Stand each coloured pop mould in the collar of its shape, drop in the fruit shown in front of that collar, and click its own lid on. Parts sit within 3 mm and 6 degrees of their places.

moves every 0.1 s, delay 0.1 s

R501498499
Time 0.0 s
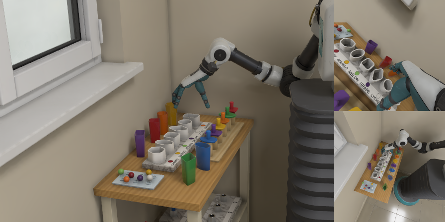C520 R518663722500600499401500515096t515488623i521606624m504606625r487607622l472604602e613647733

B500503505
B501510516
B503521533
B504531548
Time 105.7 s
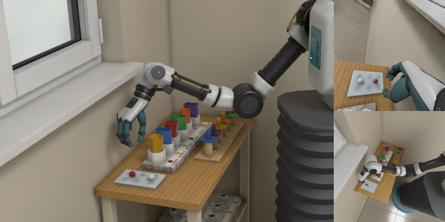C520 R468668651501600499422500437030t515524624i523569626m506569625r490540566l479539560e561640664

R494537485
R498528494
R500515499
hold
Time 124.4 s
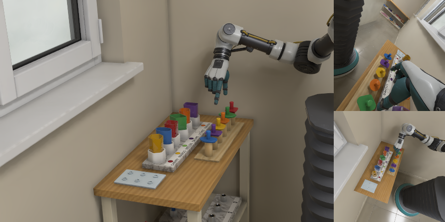C520 R545659726500600500459500409065t515493624i515602625m506544574r490540566l479539559e625623722

R492514463500515500500t500508499i500489500
R494509473500511500500t499511499i499488500
R497505485500506500500t500513500i500489500
Rt500512500i500489500
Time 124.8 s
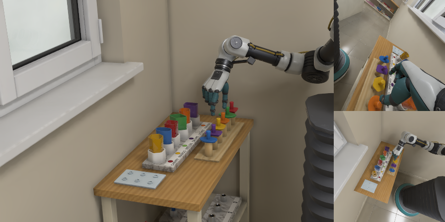C520 R542665712500600500441500419041t515509624i515585626m506544574r490540566l479539559e629631717

Rt500510500i500488500
Rt500501500i500496500
Rt500505499i501492499m500500499r500500499l500500499
Rt500502500i500496500m501500500r499500500l500500501
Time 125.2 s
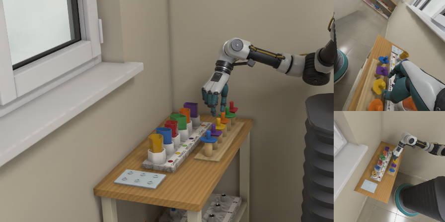C520 R541665711500600500439500421022t515521624i515573626m506544574r490540566l479539559e630631716

Rt500503500m501500500
Rt500500501i499500500m500500501r500500501l500500501
R500501499t500510498i501489497m499500499r500500499l500500499
R500507499t500502500i500500499m499500500r501500500l500500499
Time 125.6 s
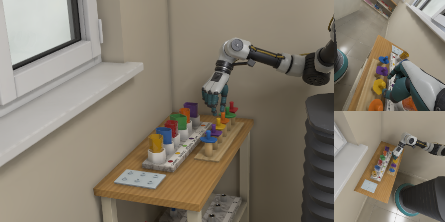C520 R541665711500600500439500421018t515523624i515569626m507544574r490540566l479539560e630631716

R500514499500500501500i500501500
R500517498r500500501
R500517498l500500501
R500516499
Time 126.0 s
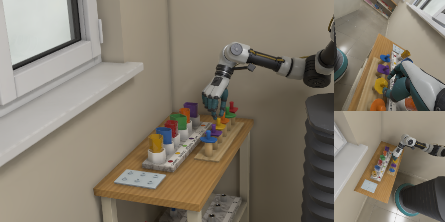C520 R541670711499600500439500421015t515526624i515568625m506544574r491540566l479539559e630634714

R501513499
hold
hold
R500498499
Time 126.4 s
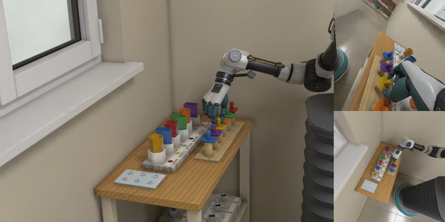C520 R541676711500600500439500421016t515525624i515568625m506544574r490540566l478539560e630636712

hold
Rt500504500i500498500
Rt500505500i500497500
Rt500505500
Rt500504500i500497500
Rt500504500i500497500
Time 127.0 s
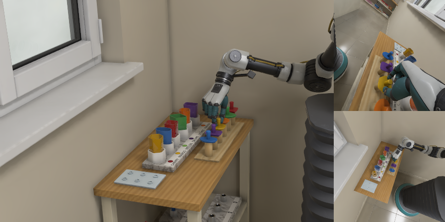C520 R541676711499600500439500421010t515529624i516566625m506544574r490540566l478539560e630636712

Ri500497500
Rt500504500i500497500
Rt500504500i500497500
Rt500504500i500496500
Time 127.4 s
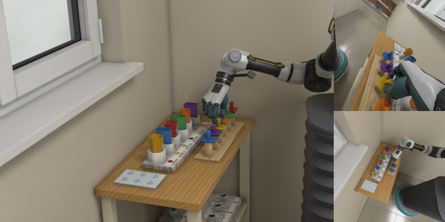C520 R541676711499600500439500421005t515533624i516563625m506544574r490540566l478539560e630636712

Rt500501500i500499500
Rt500504498i500495498m500500499r500500498l501500499
Rt500507498i500494498m500500497r500500497l501500497
Rt500508498i501493498
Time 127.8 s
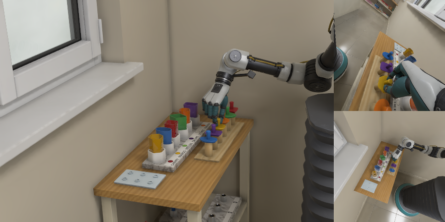C520 R541676711499600500439500421003t515535625i516562625m506544574r490540566l478539560e630636712

Rm500500497r500500497l501500497
Rm500500497r500500497l501500497
R500488499m500500497
R500475499m500500497r500500497l500500498
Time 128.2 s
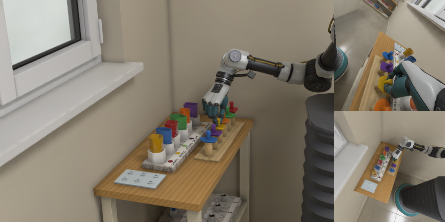C520 R541676711499600500439500421002t515536624i516561625m506544570r490540562l479539556e630636712

R500464499
R500461498m500500497r500501498l500501498
R491459492
R480460485
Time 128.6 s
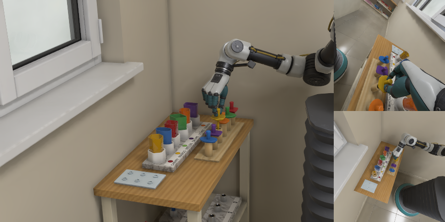C520 R541665711499600500439500421002t515536624i516561625m506544567r490540560l479539554e630631717

R467469475m500501498r499501499l500501499
R459479469500501499500
R454488465
R453493465t501507498r500501499
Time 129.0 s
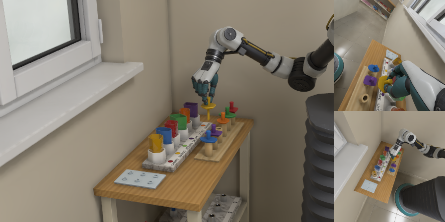C520 R530652703500600500439500421003t515536624i516561625m506545565r490541558l479541552e613635707

R455496465
R455497465
R455497465
R454498465501501501500
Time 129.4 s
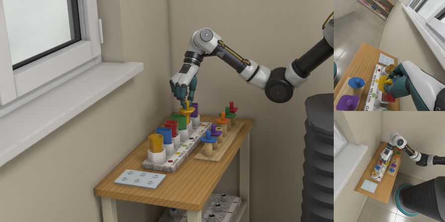C520 R511651689501600500439500421003t515536624i516561625m506545564r490542558l479541552e590636687

R456498466
R458498467
R465497474
R475498481
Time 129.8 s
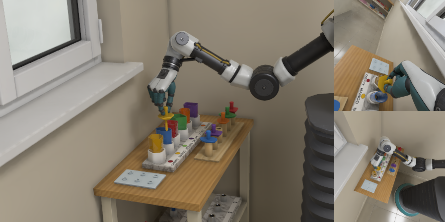C520 R493651676501600500438500421003t515536624i516561625m506545564r490542558l479541552e575627672

R487498490
R496498496
R500498499
hold
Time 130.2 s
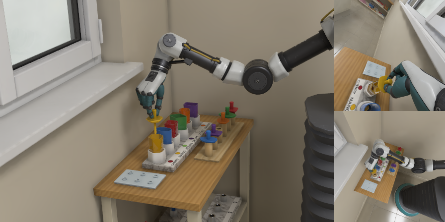C520 R485651671500600500438500422003t515536624i516561625m506545564r490542558l479541552e570621668

hold
R501506499
R502515499499499500500
R503523499
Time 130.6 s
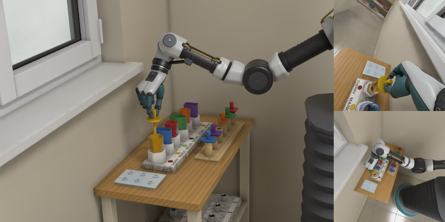C520 R485651671500600500438500422003t515536624i516561625m506545564r490542558l479541552e571622668

R502525500
R501523499
R501518499
R501514499
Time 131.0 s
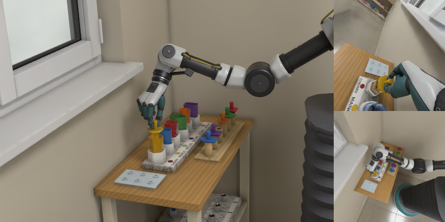C520 R486661671500600499439499421003t515536624i516561625m506545564r490542558l479541552e572624668

R501511499
R501510499
R501510499
R502512499
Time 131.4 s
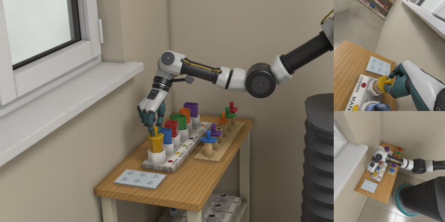C520 R485666671500600499439499421002t515536624i516561625m506545564r490542558l479541552e573625668

R502514499
R502516499
R501517499
hold
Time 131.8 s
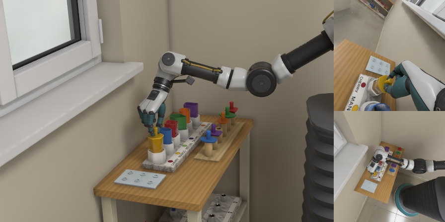C520 R485667671499600500439499421002t516536624i516561625m506545564r490542558l479541552e572624668

R502516499
R502510499
R502503499
R502495499
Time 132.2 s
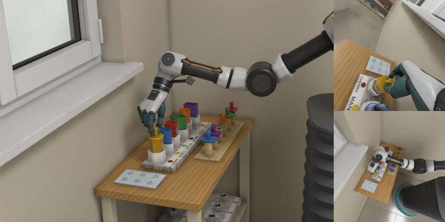C520 R485667671499600500439499421002t516536624i516561625m506545564r490542558l479541552e572624668

R502488499
R502482499
R502480498
R502486498
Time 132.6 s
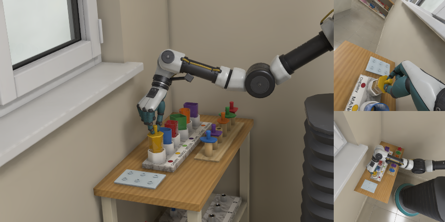C520 R485664671500600499439500421003t516536624i516561625m506545564r490542558l479541552e572624668

hold
hold
hold
hold
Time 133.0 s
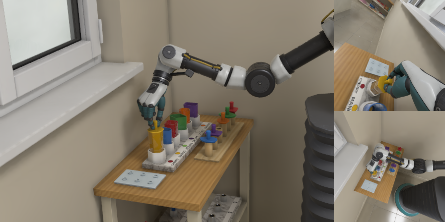C520 R486661671500600499439499421003t516536624i516561625m506545564r490542558l479541552e572624668

hold
hold
R501505499
R501512499
R501516499
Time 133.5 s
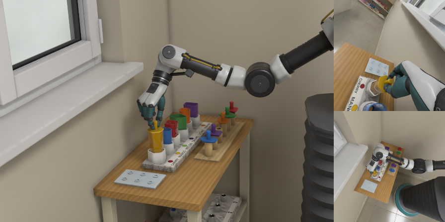C520 R486661671500600499439499421003t516536624i516561625m506545564r490542558l479541552e572624668

R501512499
R501506499
hold
hold
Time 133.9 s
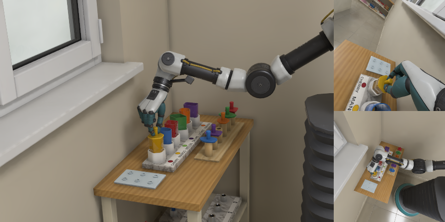C520 R486666671500600499439499421002t516536624i516561625m506545564r490542558l479541552e573625668

Rt500505499i500495499
R501499499t500502500i500498500
R501498499t500499500i500501500
R501496499t500497500i500503500
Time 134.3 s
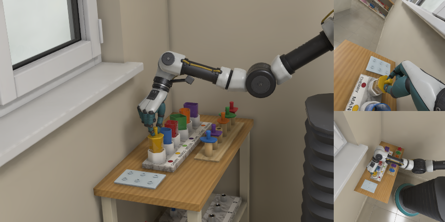C520 R485666671500600499439499421003t516535625i515562625m506545564r490542558l479541552e573625668

R501488499t500495500i500505500
R503479499t500489500i500509500m500500502r500500503l500499503
R510471501501501500500t500492500i500505500m500497505r500500504l500499504
R521471503500503500500m500499504r500499503l500499503
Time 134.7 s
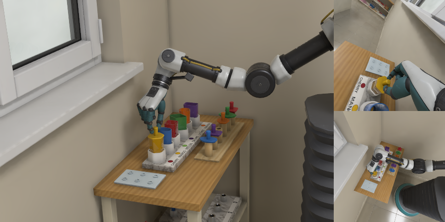C520 R486663671500600499439499421011t515530625i516567625m506545565r490542558l478541553e572624668

R534478507500506500500m500500506r500500502l500500502
R546487510500508500500m500501506r500500502l500500502
R552494512500508499500m500500502r500500502
R554497513500508499500m500500502r500500502
